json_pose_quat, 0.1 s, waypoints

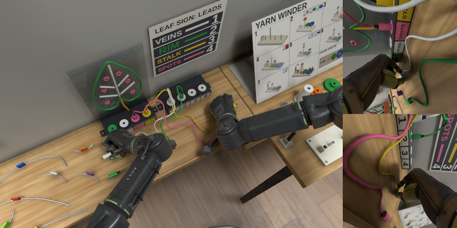R 562 -223 13, 12 -69 -72, 99 16 1, 2, tips 14 34 125, 15 60 127, 6 43 74, -10 40 66, -21 40 59. L 600 207 13, -1 71 -71, -100 -2 0, 3, tips 15 -35 125, 15 -61 126, 6 -44 74, -10 -40 66, -21 -40 59. Base. Camera 265 149 858, 40 -19 -90, -45 -89 -1
{"right": {"position": [0.562, -0.223, 0.013], "rotation": [0.290, 0.602, 0.704, -0.241], "gripper": 0.002, "thumb": [0.014, 0.034, 0.125], "index": [0.015, 0.060, 0.127], "middle": [0.006, 0.043, 0.074], "ring": [-0.010, 0.040, 0.066], "little": [-0.021, 0.040, 0.059]}, "left": {"position": [0.600, 0.207, 0.013], "rotation": [0.270, -0.660, 0.646, 0.273], "gripper": 0.003, "thumb": [0.015, -0.035, 0.125], "index": [0.015, -0.061, 0.126], "middle": [0.006, -0.044, 0.074], "ring": [-0.010, -0.040, 0.066], "little": [-0.021, -0.040, 0.059]}, "base": [0.000, 0.000, 0.000]}

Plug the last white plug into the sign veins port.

{"right": {"position": [0.562, -0.225, 0.011], "rotation": [0.290, 0.603, 0.701, -0.247], "gripper": 0.001, "thumb": [0.017, 0.051, 0.119], "index": [0.018, 0.044, 0.120], "middle": [0.006, 0.043, 0.071], "ring": [-0.010, 0.040, 0.063], "little": [-0.021, 0.040, 0.057]}, "left": {"position": [0.600, 0.207, 0.012], "rotation": [0.271, -0.658, 0.648, 0.272], "gripper": 0.000, "thumb": [0.017, -0.046, 0.121], "index": [0.018, -0.049, 0.122], "middle": [0.006, -0.044, 0.071], "ring": [-0.010, -0.040, 0.063], "little": [-0.021, -0.040, 0.057]}}
